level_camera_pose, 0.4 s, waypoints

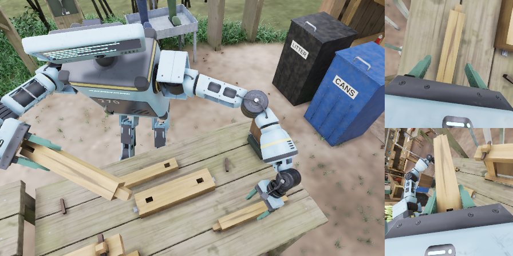R -369 520 327, 79 61 -3, -42 50 -76, 45. L 248 986 370, -46 87 -18, -37 0 93, 82. Base. Camera 1071, -1 78 63, 100 1 0
R408630332579561497458550424045 L562747342454587482463500593082 B500500500

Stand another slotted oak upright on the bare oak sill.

R408630332580560496459550424035 L558763341454587481463500593082
